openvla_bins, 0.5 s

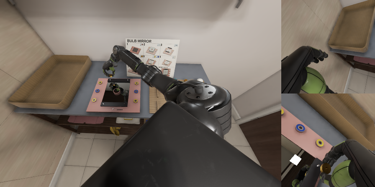R -243 -150 759, 0 57 82, -100 2 -1, 20, tips 15 29 124, 23 63 125, 6 63 125, -10 43 56, -22 42 51. L -487 64 160, 0 57 82, 70 59 -41, 96, tips 15 12 123, 21 -106 124, 4 -106 125, -13 -107 122, -28 -104 102. Base. Head -44 55. Camera 619, 0 -57 -82

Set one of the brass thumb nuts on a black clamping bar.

116 130 131 128 122 121 13 128 128 128 128 128 128 128 128 128 128 128 128 128 128 128 128 128 128 128 128 128 255 128 128 128 128 128 128 128 128 128 128 128 128 128 128 128 128 128 128 128 128
